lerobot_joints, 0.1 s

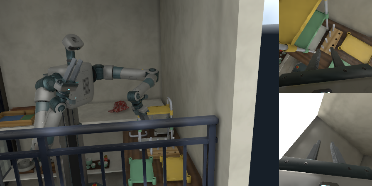R joints 21 29 13 138 -71 6 106, 476 -304 803, 36 34 87, -22 94 -27, 40. L joints 85 32 -102 116 -108 103 162, 537 219 274, 10 42 -90, 97 -24 0, 40. Torso joints 843. Base. Camera 1460 -1136 972, -56 78 -27, 82 57 -5
{"right_j1.pos": 20.8, "right_j2.pos": 29.0, "right_j3.pos": 12.6, "right_j4.pos": 138.1, "right_j5.pos": -70.9, "right_j6.pos": 6.3, "right_j7.pos": 105.7, "right_grip.pos": 31, "left_j1.pos": 85.4, "left_j2.pos": 31.6, "left_j3.pos": -102.2, "left_j4.pos": 116.0, "left_j5.pos": -108.2, "left_j6.pos": 103.3, "left_j7.pos": 161.6, "left_grip.pos": 31, "t1.pos": 843.1, "forward.pos": 0.0, "left.pos": 0.0, "turn_left.pos": 0.0}

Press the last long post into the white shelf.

{"right_j1.pos": 20.9, "right_j2.pos": 28.6, "right_j3.pos": 12.9, "right_j4.pos": 138.1, "right_j5.pos": -70.8, "right_j6.pos": 6.8, "right_j7.pos": 105.5, "right_grip.pos": 31, "left_j1.pos": 80.3, "left_j2.pos": 27.3, "left_j3.pos": -105.1, "left_j4.pos": 108.5, "left_j5.pos": -113.4, "left_j6.pos": 98.5, "left_j7.pos": 161.5, "left_grip.pos": 31, "t1.pos": 843.4, "forward.pos": 0.0, "left.pos": 0.0, "turn_left.pos": 0.0}
